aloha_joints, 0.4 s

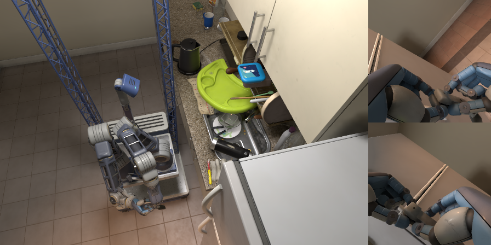R joints -31 -1 -26 133 -48 -76 136, 588 62 1068, -5 93 35, 100 4 5, 3, tips 17 30 104, 14 52 105, 5 38 52, -9 36 47. L joints 81 -28 55 84 -149 -74 167, 591 71 1096, 1 2 -100, -99 -13 -1, 7, tips 13 -24 104, 13 -51 105, 5 -37 54, -8 -34 49. Torso joints 271. Camera 938 139 2238, -53 11 -84, 22 98 -1
[1.411, -0.488, 0.964, 1.474, -2.598, -1.283, 2.921, 0.09, 0.013, -0.024, 0.104, 0.013, -0.051, 0.105, 0.005, -0.037, 0.054, -0.008, -0.034, 0.049, -0.535, -0.018, -0.453, 2.324, -0.843, -1.318, 2.367, 0.03, 0.017, 0.030, 0.104, 0.014, 0.052, 0.105, 0.005, 0.038, 0.052, -0.009, 0.036, 0.047, 0.271]

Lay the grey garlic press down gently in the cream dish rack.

[1.411, -0.488, 0.964, 1.473, -2.598, -1.284, 2.922, 0.00, 0.016, -0.048, 0.094, 0.018, -0.027, 0.094, 0.005, -0.037, 0.053, -0.008, -0.035, 0.047, -0.535, -0.019, -0.453, 2.324, -0.843, -1.318, 2.367, 0.15, 0.016, 0.020, 0.104, 0.013, 0.060, 0.105, 0.005, 0.038, 0.053, -0.009, 0.036, 0.048, 0.271]
